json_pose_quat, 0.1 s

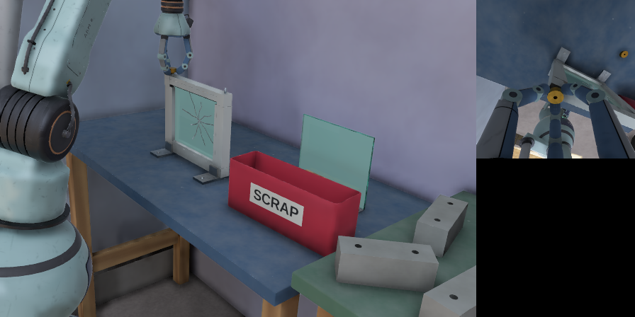R 346 383 239, 0 0 -100, 18 -98 0, 23, tips 0 -20 146, 16 10 147, -17 9 147. Base. Camera -85 -907 512, 42 83 -36, 90 -43 5
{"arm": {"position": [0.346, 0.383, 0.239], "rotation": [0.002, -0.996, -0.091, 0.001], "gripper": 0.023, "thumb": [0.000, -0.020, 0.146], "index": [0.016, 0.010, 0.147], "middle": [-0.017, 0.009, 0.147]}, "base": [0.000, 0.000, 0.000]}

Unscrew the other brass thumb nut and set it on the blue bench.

{"arm": {"position": [0.346, 0.383, 0.240], "rotation": [0.002, -0.941, -0.338, -0.003], "gripper": 0.007, "thumb": [0.000, -0.010, 0.142], "index": [0.003, 0.001, 0.139], "middle": [-0.004, 0.003, 0.139]}}
